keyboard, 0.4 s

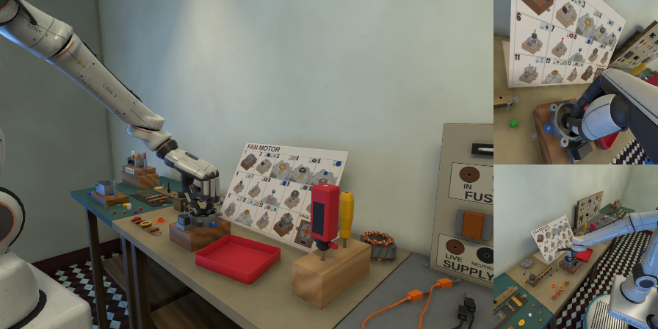R -135 278 830, 4 100 1, 100 -3 -3, 0, tips 21 55 176, 23 79 178, 9 62 106, -14 57 94, -30 55 85. Base. Camera 366, 0 17 99, 100 1 0

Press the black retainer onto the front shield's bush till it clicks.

> d1 r15 w3 thumb -1 5 -2 index 1 -4 -1 middle 0 0 -3 ring 0 0 -2 little 0 0 -2
